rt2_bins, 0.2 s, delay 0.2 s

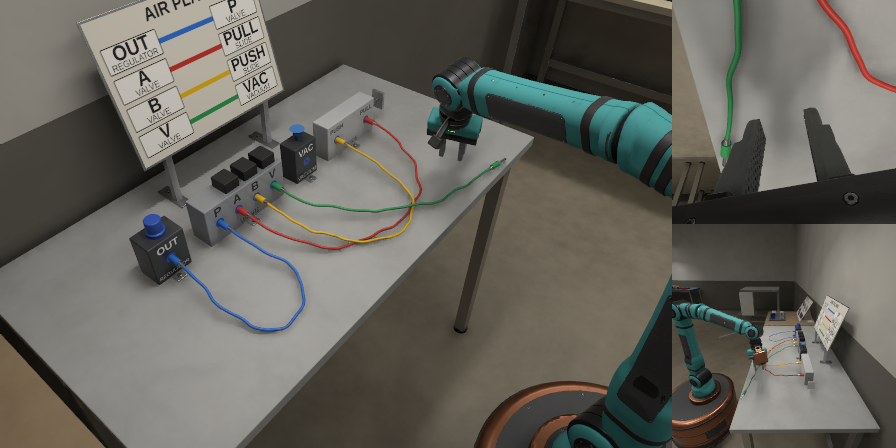R 630 -242 941, 9 -29 -95, 96 29 0, 33. Camera 174 725 1697, 47 -55 -69, -77 -64 -1

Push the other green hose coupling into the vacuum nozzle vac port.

0 113 107 126 128 128 108 178
